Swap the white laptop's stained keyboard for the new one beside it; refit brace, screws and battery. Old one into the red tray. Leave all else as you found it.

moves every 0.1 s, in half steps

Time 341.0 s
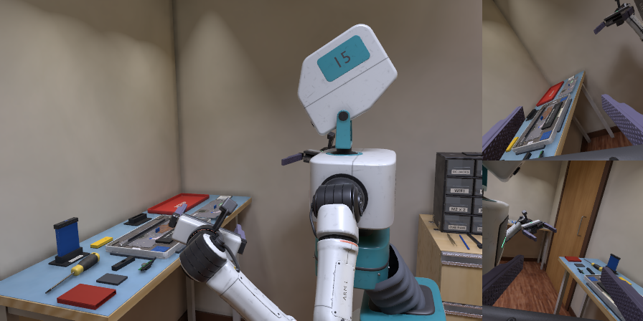C509 R550552555430507429429491569128e613619588 L479567452497507600592540500128e535615388

hold
R500496500 L500496500
R500486500e500488500 L500488500e500488500
R500474500e500474498 L500474500e502474500
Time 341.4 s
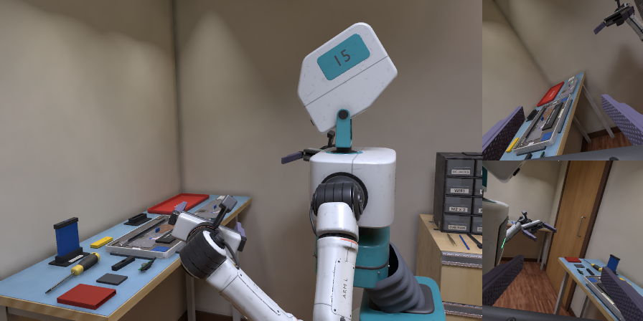C509 R550550555430507429429491569128e613618589 L479564452497507600592540500128e534614388

R500464500e500464498 L500464500e500462500
R500456500e500456504 L500456500e498458498
R500448500e501452510 L500448500e494454496
R500454500e500456506 L500454500e498456498
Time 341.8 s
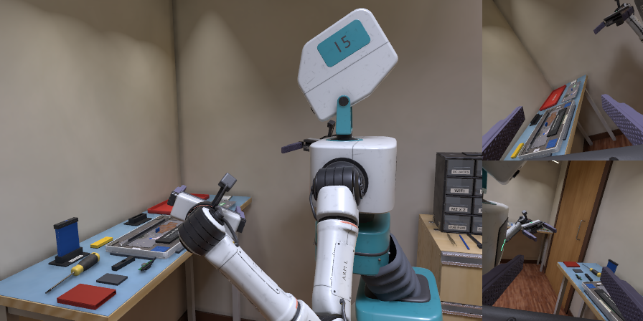C509 R550539555430507429429491569128e613608590 L479554452497507600592540500128e534604387

R500460500e500460498 L500460500e500460500
R500458500e500460500 L500458500e500460500
R500460500e500460498 L500460500e500460502
R500460500e500460500 L500460500e500460500
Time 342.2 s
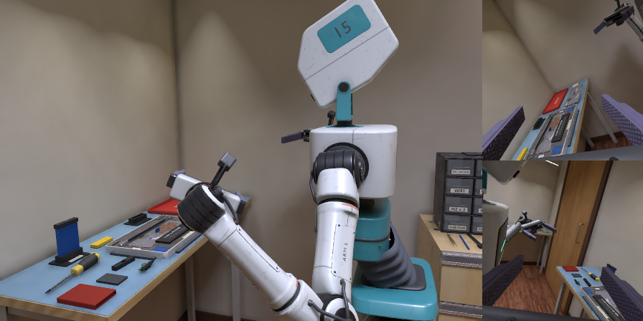C509 R550530555430507429429491569128e613599590 L479545452497507600592540500128e534595387

R500462500e500462498 L500462500e500462500
R500462500e500462498 L500462500e500462500
R500460500e500460500 L500460500e500460500
R500460500e500460500 L500460500e500460500
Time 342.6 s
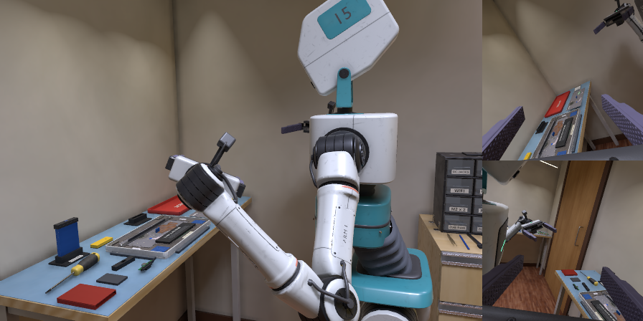C509 R550521555430507429429491569128e613590590 L479536452497507600592540500128e534586387

R500462500e500462498 L500462500e502462500
R500462500e500462498 L500462500e500462500
R500464500e500464496 L500464500e502462502
R500472500e499470486 L500472500e506466504
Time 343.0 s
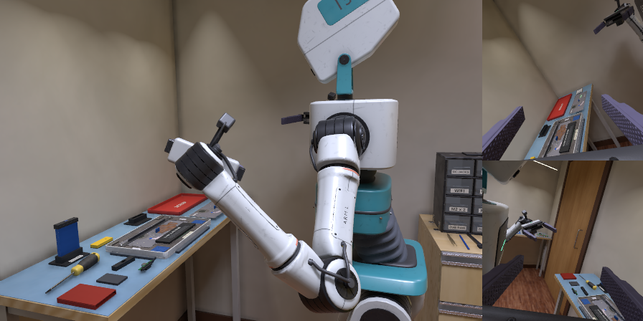C509 R550514555430507429429491569128e613581590 L479528452497507600592540500128e534577387

R500484500e501482486 L500484500e506476506
hold
hold
hold
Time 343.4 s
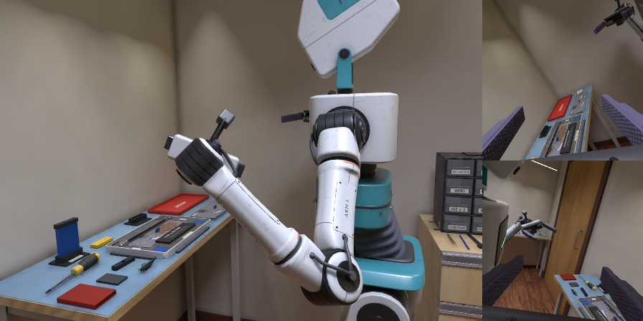C509 R550512555430507429429491569128e613579588 L479527452497507600592540500128e535575388

hold
hold
B502500498
B510500488
B523499472
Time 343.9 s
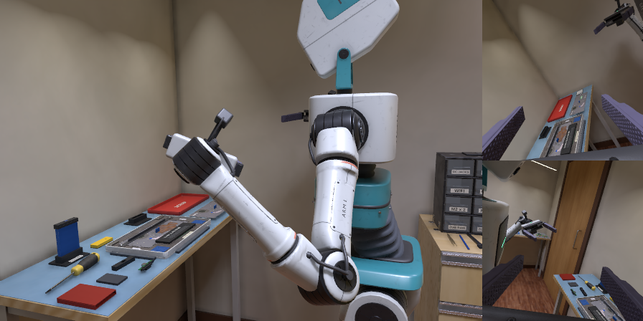C509 R550512556429507430430491570128e613579588 L477526454498507600592540499128e532575389

B536499456
R496502504 L494502506 B546498444
R500500502 B552497437
B555496433
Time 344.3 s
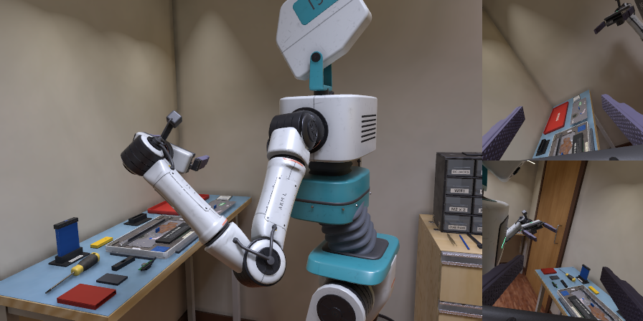C509 R545512571419507443442491581128e613579592 L457527482514507599590540484128e500575409

B555497433
B551497438
B543498447
B533498459
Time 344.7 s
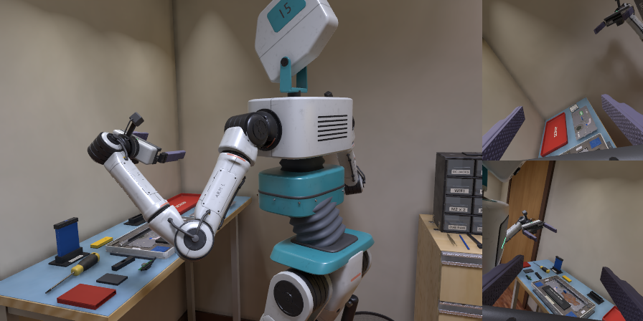C509 R542512589409507459458491591128e613579597 L439527519533507594586540467128e468574439

B521499474
L502498496 B509500490
R500498496 L502498494 B504500506
B508500522
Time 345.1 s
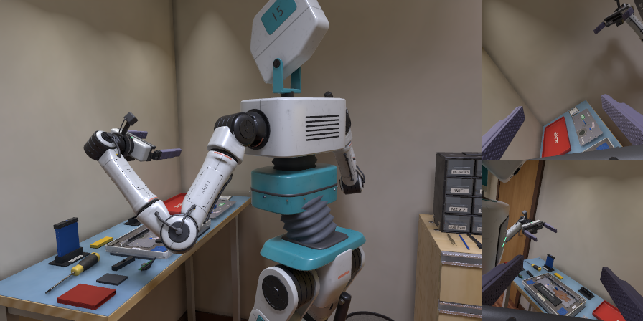C509 R542512594408507463462491592128e613579599 L435526528537507593584540463128e461574447

B516501536
L496502502 B524501547
R496500500 B530501557
L500500498 B533502565
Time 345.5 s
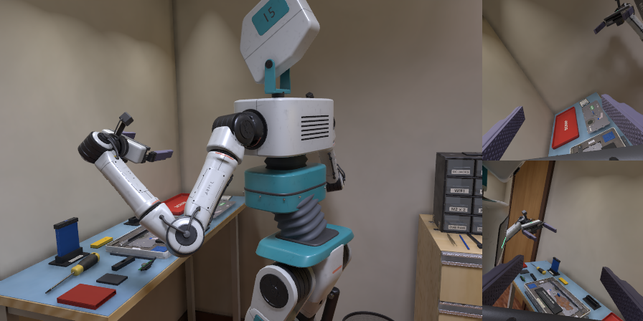C509 R524512599414507450450491586128e594579614 L428526518523507597588540476128e464575442

B535502569
R498500498 B536502571
B535502570
B532502565
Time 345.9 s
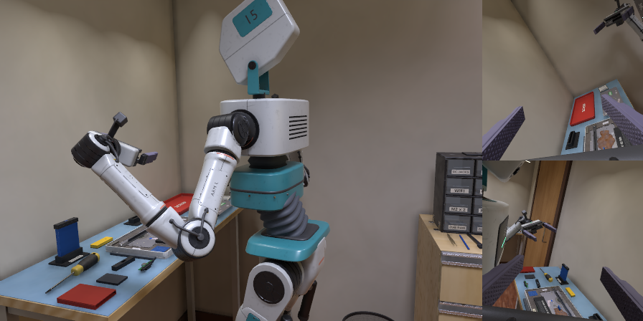C509 R494512602427507432432491573128e559579632 L418527502502507600592540496128e471575436

B528502557
B524502547
B518501535
B510500521
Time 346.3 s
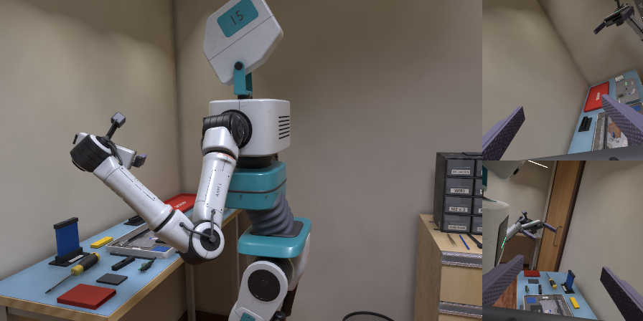C509 R473512600438507422422491562128e533579640 L413527490487507599591540509128e475575432

R504500502 L502498502 B503500508
L502498502
hold
hold
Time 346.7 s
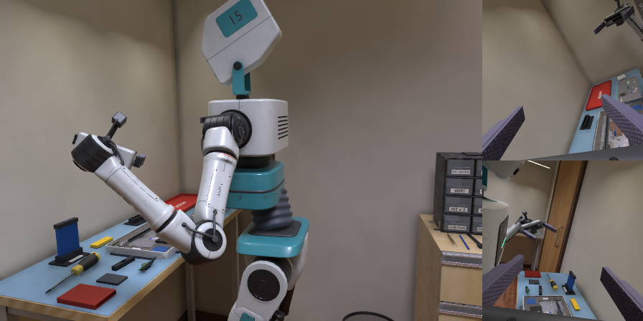C509 R472512600439507421421491561128e531579640 L413526489486507599591540511128e476575432

hold
hold
R491510511504498498460 L507514510496502498460
R479524517508498496460 L515532523490504497460
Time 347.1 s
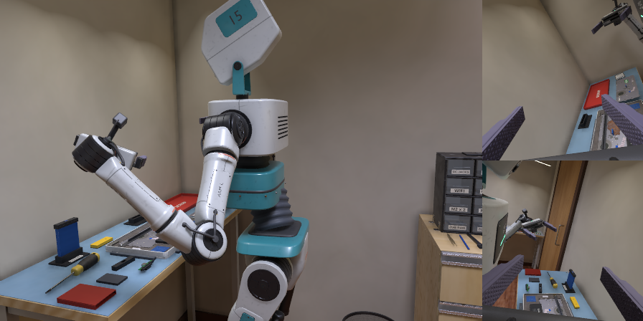C509 R471513601439510421420491560128e531579640 L414529491487509599592539509124e476575432

R465546510511496491460 L524554539482506493460
R454564497517494489500 L533574550473506490460
R441576486521494487460 L538584558471508490460
R435584478521494485470 L540588560469510490460
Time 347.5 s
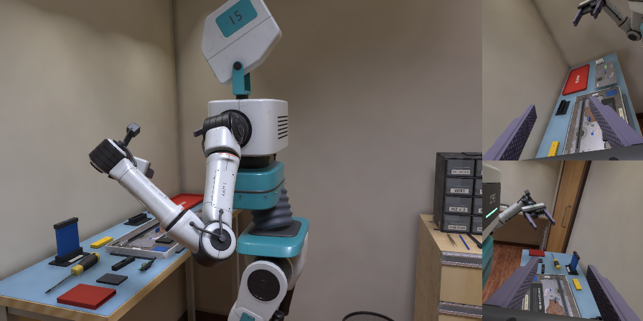C509 R459528600445525420417491554070e530578642 L422545502493529595594533496088e481575432

R430590466523494485500 L538590560469510488460
R431594452523494485500 L536590556469508488460
R436594440523494487500 L531590554469508490460
R444594429523494487500e460500500 L530592556467510490460
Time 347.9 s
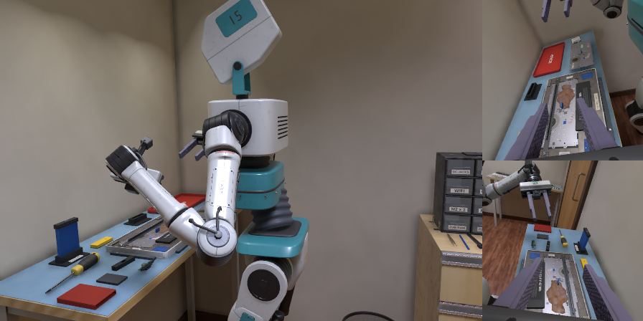C509 R445549588454544423412491547068e526576644 L429566516504551586596522483048e483574430

R455592419523494485500e451504493 L526594559467510488460
R469590414523494485500e449508485 L524594559469508488460
R485586413523494487500e450510477 L532592560469508490462
R495582414521494487500e452514471 L542588562469508490500
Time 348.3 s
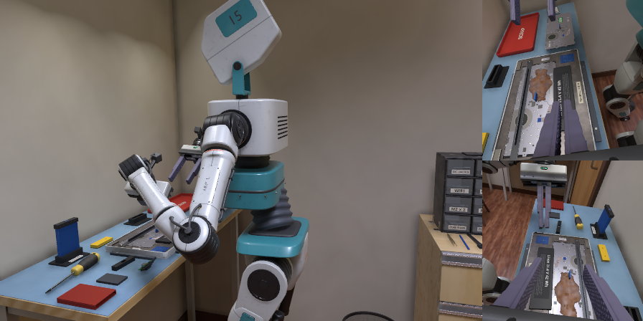C509 R440567571463560429409494542068e515578640 L435584527514567573596510473006e473572429

R501576422521492487500e452512467 L547582551473506492500
R506574432523492487500e452512465 L544574537482506493500
R502576438523492487500e451510461 L531556518490504497500
R495576446521494487500 L518536503496500498500
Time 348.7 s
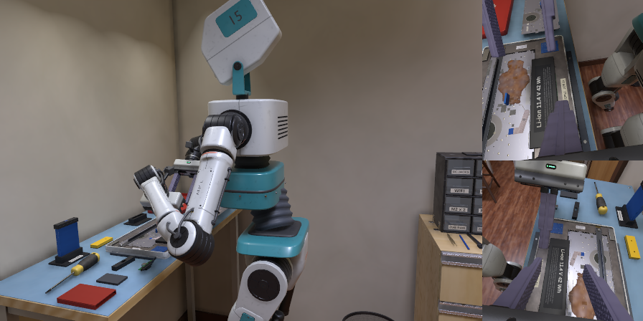C509 R440586554476576440406497534068e504581632 L445601536521576561595500468000e469576436

R489574459517494489500 L508516500
R490572473511496491500 L502504500
R495556486506498496500
R500536494
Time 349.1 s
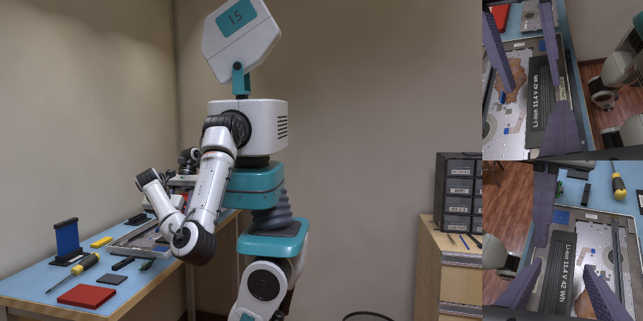C509 R438599549482582446405500532068e500582627 L445602536521576561595500468000e470576435

R502518500500500500500 L500500500
hold
hold
hold
hold
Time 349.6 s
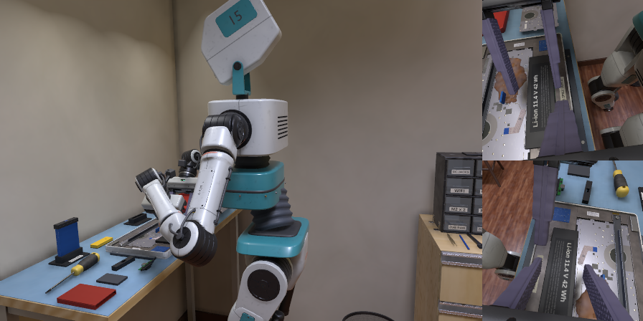C509 R438602549482582446405500532068e502582628 L445602536521576561595500468000e470576435

R500510500 L500512496
R500520500 L500522492500502500500
R502524500 L500526494
R502522500e516506495 L500526498
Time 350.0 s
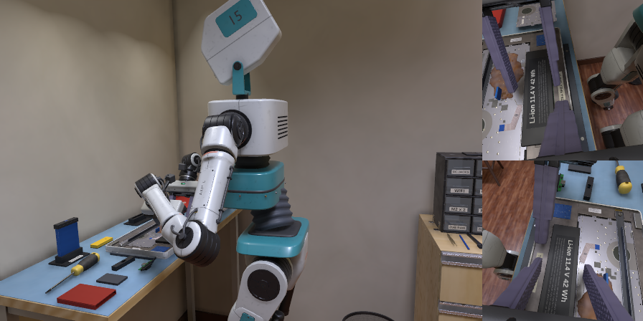C509 R439606549482582446405500532068e503583628 L445607535521576561595500467000e472576434

R500520502 L500524500
R500516500 L500520500e510506505
R500512500 L500512500
hold
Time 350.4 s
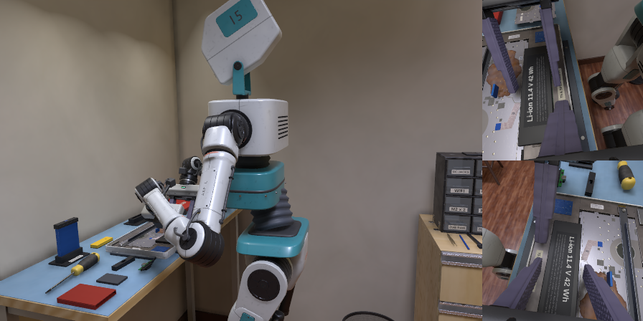C509 R439609549482582446405500532068e506584627 L445609535521576562594500467000e474576434

hold
R500500500500500500460
R500498500500500500460
R498498500500500500460
R498500500
hold
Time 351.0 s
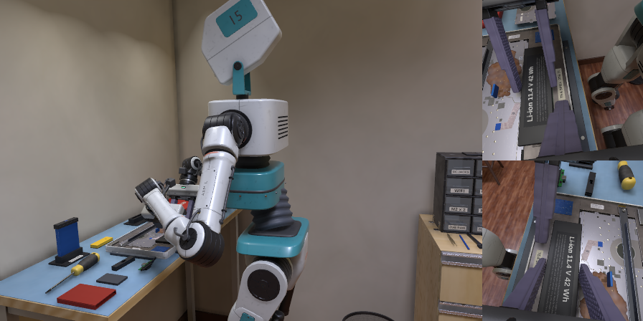C509 R439609549482582445405500532055e506584627 L445609535521576562594500467000e474576434

R498500502500502500490
R498500502500502500490
R498500502500502500490
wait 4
R498496502
R498490502
R498484500
R500482500
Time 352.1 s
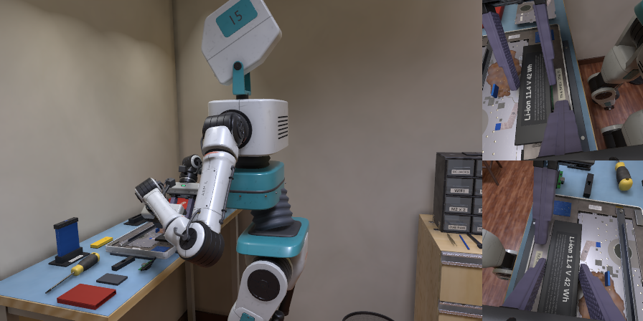C509 R439607549481582446406500533055e505584627 L445609535521576562594500467000e474576434

R500486498
R500488500
R500492500
hold
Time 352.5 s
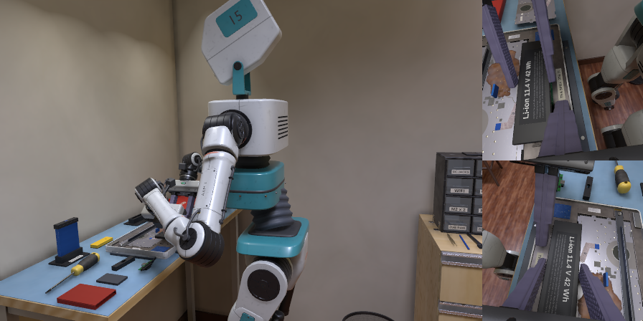C509 R439605549481582446405500533055e504583627 L445609535521576562594500467000e474576434

hold
L500496500
L500480500
L500452502
R502498500 L498434498
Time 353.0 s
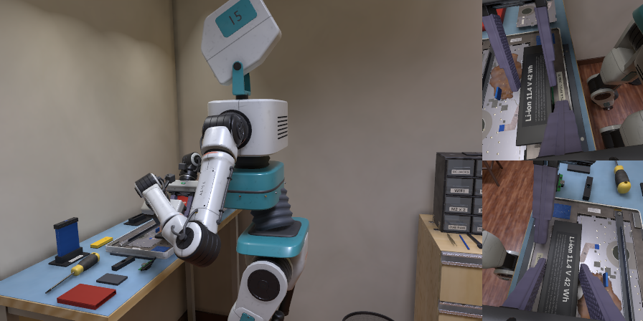C509 R439605549481582446405500533055e504583627 L445606535521576561595500467000e471576435

R516500495498498494500 L481430487
R529502490495498488500 L462438476e458484501
R537504488495500488500 L452454471
R537506488495500488500 L448468469
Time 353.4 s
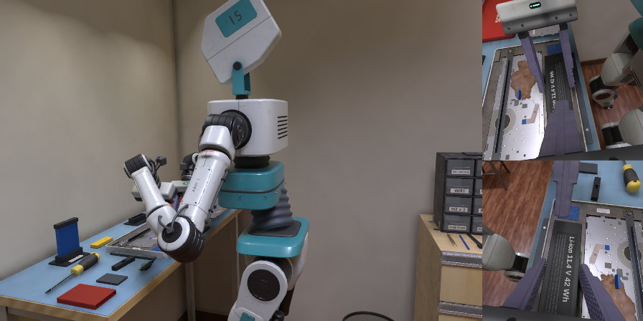C509 R444605547487581443405507532055e505584627 L438590530521576561595500468000e463572434

R524512493497500490500 L458480475
R510514497 L475490484
R504510498 L488496493
hold
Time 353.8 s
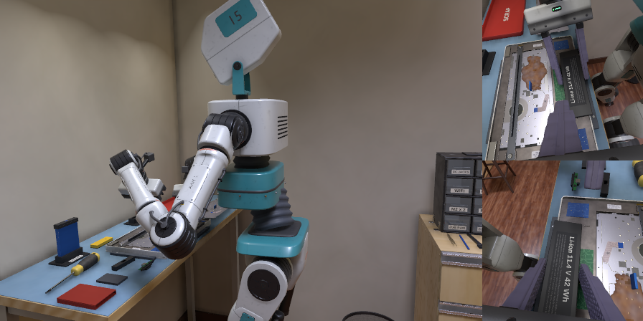C509 R447608546490581443406511532055e507584627 L432587526521576561595500467000e460570433

L500500500
hold
R500500500500500500511
hold
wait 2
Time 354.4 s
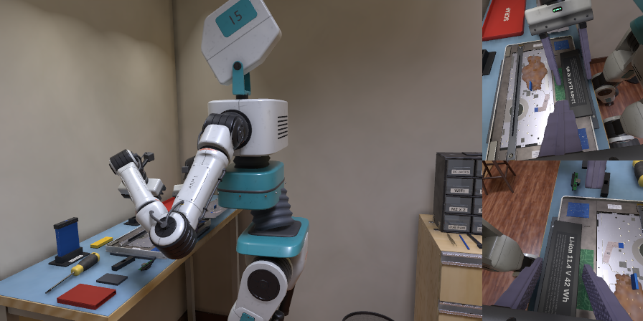C509 R447608546490581443406511532066e507584627 L432587526521576561595500467000e460570433

R500498502 L500500500500498500540
R500484502 L496502498500494500540
R498468504500500500460e486498497 L490502497498486500540
R495452516496500502500e486494505 L480502493498474498540
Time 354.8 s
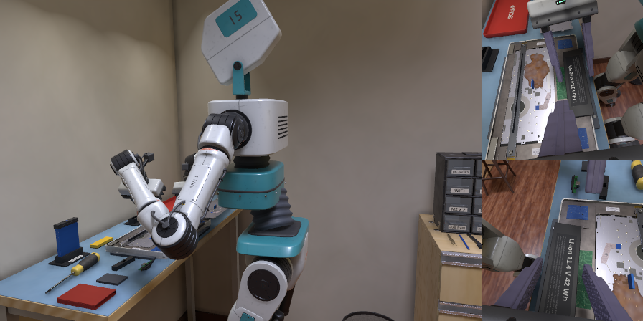C509 R447605546490581443406511532066e506584627 L431587526519576562596500471000e461570432

R490442535494500504500e491488521 L467504492498464496540
R485436555493500508500 L455508489498452496527
R482436571489500511500 L441510484496442496500e534512498
R481434577487500511500 L429514480496432496500e529518508
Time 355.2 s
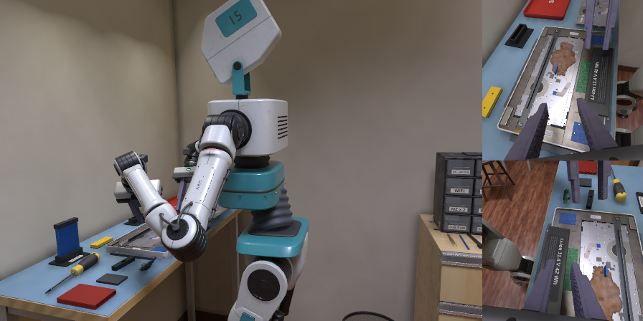C509 R444590558485577438405508531026e506580634 L421589523498578563600496508048e467571431

R479434577487502511500 L421516479496426496500e521520515
R479436577489502511500 L420516477496424494500e510524525
R481436577489500509500 L424516477498424494500e500530538
R483440573489500509500 L431514480498424494500e495536546
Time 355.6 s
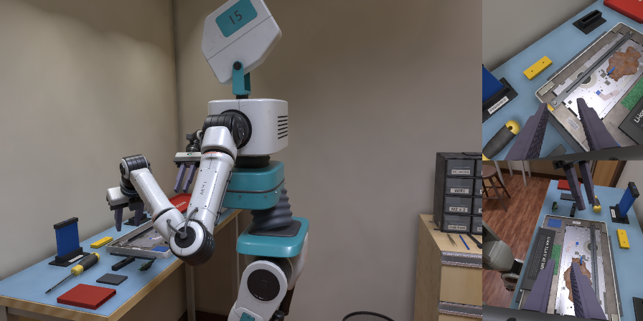C509 R440575576479569431405503532026e509575643 L404593518468580550579493561048e470576436

R484446563489500509500 L441510482498422494500e488536561
R487460547492500506500 L455504481500422494500e480528557
R492476531496500504500 L469500478502422494500e462506530
R497488514 L480494471502422494500e442484510
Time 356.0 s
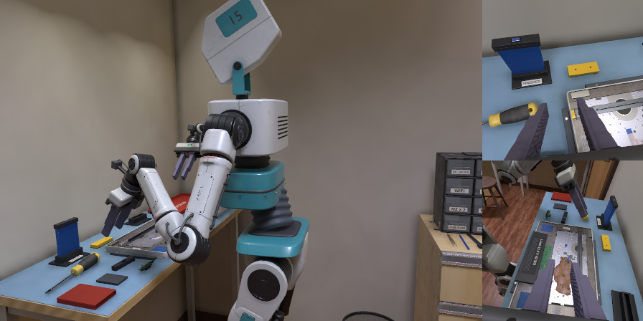C509 R437566586476563427405500532026e510571647 L393594514449582525531490595048e464581447

L492490466502424494500e434476508
L498488462504424496500e428466502
L500490460506424496500e422454495
L498492464506432496500e404418476
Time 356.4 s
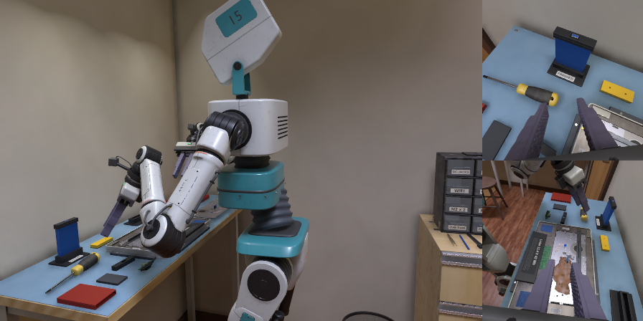C509 R437566587475563427405500532026e510571648 L392591506446584496473487595048e448574447

L494496468506440498500e398382464
L490500467506438498500e408376476
L484502465508432496500e424386497
L480502467508428498500e441410512
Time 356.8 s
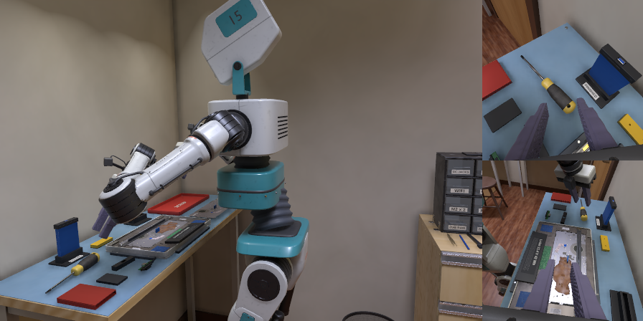C509 R437566587475563427405500532026e510571648 L390591498454585474431485571048e428549442

L478500473508432498500e457436521
L481504479506442498500e471460522
L485514485504452500500e485484517
L489522491504466500500e493498512
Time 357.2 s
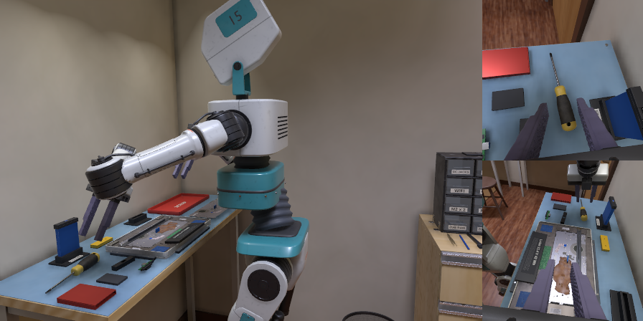C509 R437566587475563427405500532026e510571648 L386593493471586459407483532048e421539447

L494530496502484500500e498500502
L498528498
L500514500
L500504500502500500500
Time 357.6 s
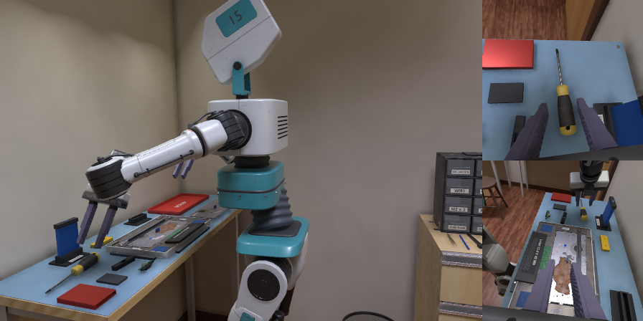C509 R437566587475563427405500532026e510571648 L385598492474587458405483525048e421539448

hold
hold
L494514504
L489528509
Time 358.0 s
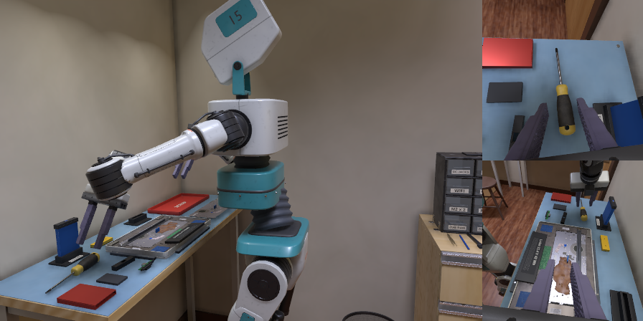C509 R437566587475563427405500532026e510571648 L384599492474587459405483524048e421540448

L488534507
L492534504
L496532504500500502500
L498530502
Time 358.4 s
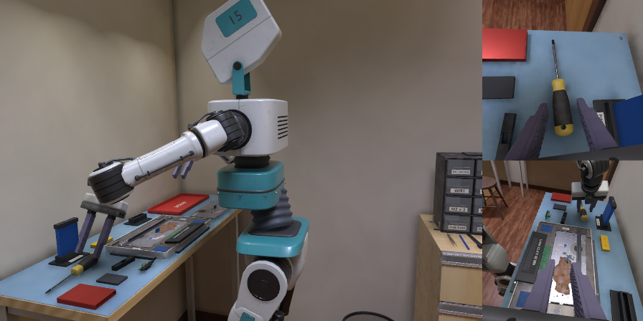C509 R437566587475563427405500532026e510571648 L382606494474587458405483524048e421543450

L500528500
L500524500
L500514500
L500504500
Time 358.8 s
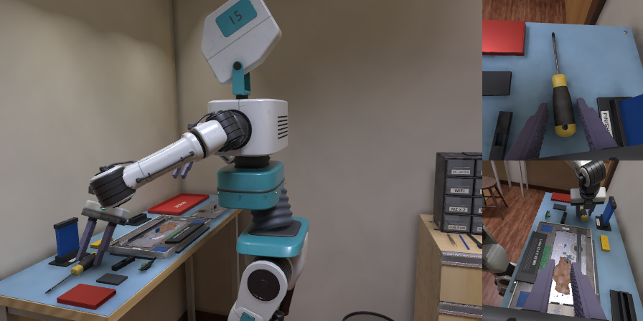C509 R437566587475563427405500532026e510571648 L382611494473587458405482524048e422545450

hold
L500500500500500500460
L500500500500500500460
L500500500500500500460
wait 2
L500500500500500500468
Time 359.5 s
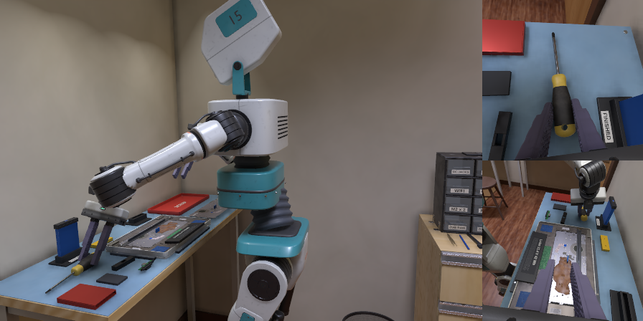C509 R437566587475563427405500532026e510571648 L382611494473587458405482524031e422545450

hold
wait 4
L500484500
L500464500
L500442500
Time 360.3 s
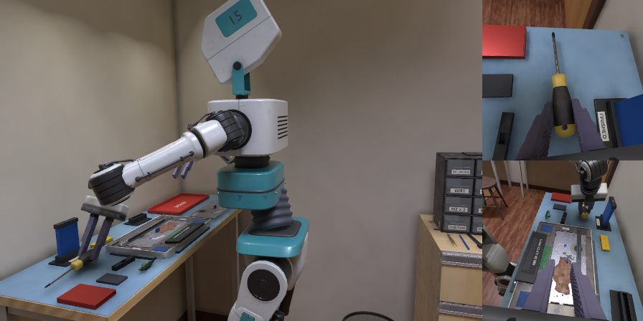C509 R437566587475563427405500532026e510571648 L383606494473587459405482524031e422544450

L500426500e488466497
L500414504500506498500e482442497
L505414510498514498500e480424495
L511436521498530500500e486430495
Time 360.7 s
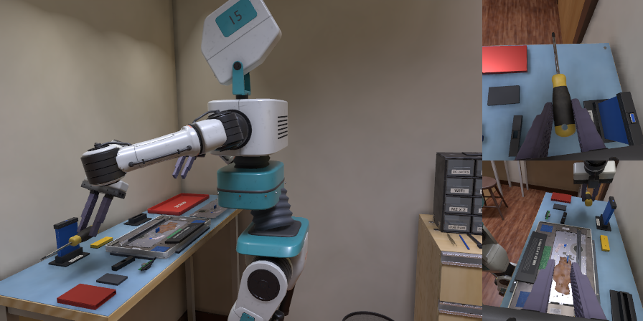C509 R437566587475563427405500532026e510571648 L383588495470587461407482532031e418532448

L516464533500548500500e497454488
L521474543500562500500
L523472549500570500500
L525470553500572500500
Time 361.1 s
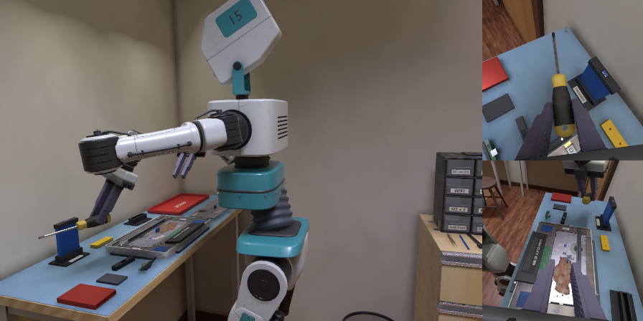C509 R437566587475563427405500532026e510571648 L388582505455587480434482573031e419524445

L525472555498572502500
L528474556500572502500
L527474554500572500500
L527476554500572500500
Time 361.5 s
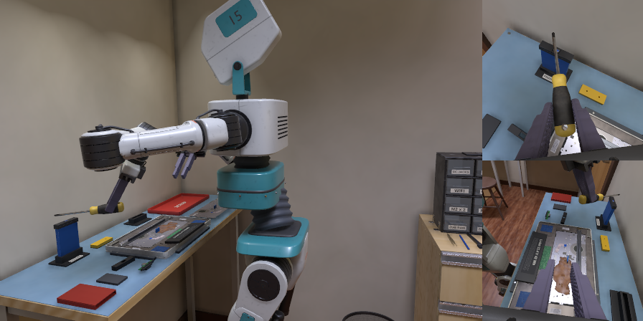C509 R437566587475563427405500532026e510571648 L394576518450586507483482597031e422521439

L530478556500574500500
L530480556500574500500
L531480554500574502500
L539482552500574502500
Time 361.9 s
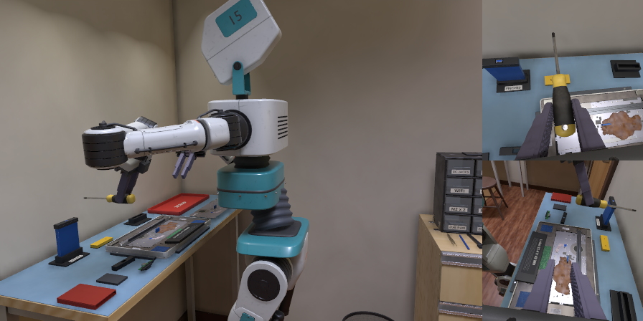C509 R437566587475563427405500532026e510571648 L401571530461586533538483591031e426520434

L545484549500572500500
L545488547502572500500
L543496545502574502500e500494500
L543504545502574502500e491500513
